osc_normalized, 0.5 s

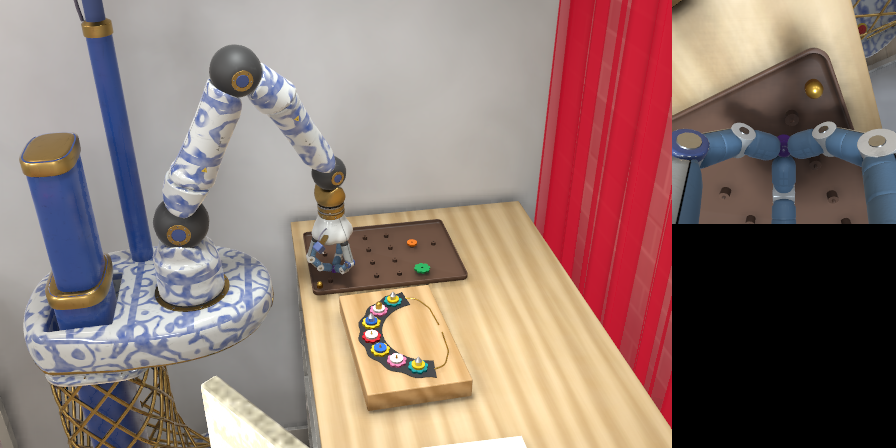R 377 84 872, 1 0 -100, -58 82 0, 8, tips 0 -12 132, 11 6 133, -10 6 133. Base. Camera 245 -1366 1871, 8 85 -52, 99 -12 -4

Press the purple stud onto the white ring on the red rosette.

[0.099, -0.576, 0.269, -0.010, 0.000, -0.100, 1.00, 0.000, 0.000, 0.000, 0.000, 0.000, 0.000, 0.000, 0.000, 0.000, 0.000, 0.000, 0.000]
